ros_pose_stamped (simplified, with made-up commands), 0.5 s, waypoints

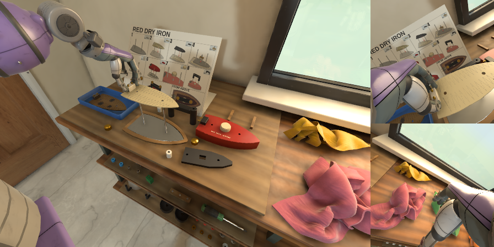R 462 -202 218, 0 0 -100, 100 0 0, 96, tips 15 -12 123, 21 106 124, 4 106 125, -13 107 122. L 419 504 184, 3 -13 -99, -97 -23 0, 27, tips 15 -26 124, 24 -68 125, 6 -68 125, -10 -43 56. Base. Head 41 43. Camera 175 54 458, 55 48 -68, 65 -76 0
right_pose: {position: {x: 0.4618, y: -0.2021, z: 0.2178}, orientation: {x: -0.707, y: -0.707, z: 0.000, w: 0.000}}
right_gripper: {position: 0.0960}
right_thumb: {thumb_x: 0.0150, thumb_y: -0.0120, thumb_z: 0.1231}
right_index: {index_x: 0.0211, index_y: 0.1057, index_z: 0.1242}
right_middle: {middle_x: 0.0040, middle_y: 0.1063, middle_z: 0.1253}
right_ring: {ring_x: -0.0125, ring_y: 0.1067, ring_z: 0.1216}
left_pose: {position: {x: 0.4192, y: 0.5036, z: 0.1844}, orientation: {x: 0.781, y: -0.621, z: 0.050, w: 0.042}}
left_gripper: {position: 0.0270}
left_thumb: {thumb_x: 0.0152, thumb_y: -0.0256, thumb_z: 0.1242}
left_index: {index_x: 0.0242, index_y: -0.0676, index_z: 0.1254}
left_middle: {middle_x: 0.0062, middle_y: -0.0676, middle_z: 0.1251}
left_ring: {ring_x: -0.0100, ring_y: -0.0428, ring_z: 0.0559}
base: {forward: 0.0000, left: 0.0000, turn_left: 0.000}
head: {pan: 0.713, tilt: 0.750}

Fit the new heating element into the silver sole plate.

right_pose: {position: {x: 0.4621, y: -0.2023, z: 0.2178}, orientation: {x: -0.707, y: -0.707, z: 0.000, w: 0.000}}
left_pose: {position: {x: 0.4194, y: 0.5028, z: 0.1658}, orientation: {x: 0.782, y: -0.622, z: 0.032, w: 0.024}}
left_gripper: {position: 0.0125}
left_thumb: {thumb_x: 0.0160, thumb_y: -0.0395, thumb_z: 0.1209}
left_index: {index_x: 0.0230, index_y: -0.0602, index_z: 0.1235}
left_middle: {middle_x: 0.0060, middle_y: -0.0615, middle_z: 0.1231}
left_ring: {ring_x: -0.0100, ring_y: -0.0429, ring_z: 0.0558}
head: {pan: 0.712, tilt: 0.751}
